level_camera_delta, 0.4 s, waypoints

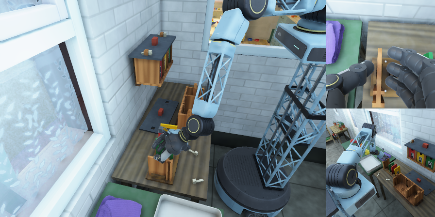R -22 710 580, -59 79 17, 26 -2 97, 22, tips 0 -24 175, 30 21 178, 0 21 178, -30 21 178. Base. Camera 923, 0 61 79, 100 0 0

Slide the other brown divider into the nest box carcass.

R500564500500501501501t500500500i500500500m500501500r500501500 B500500500
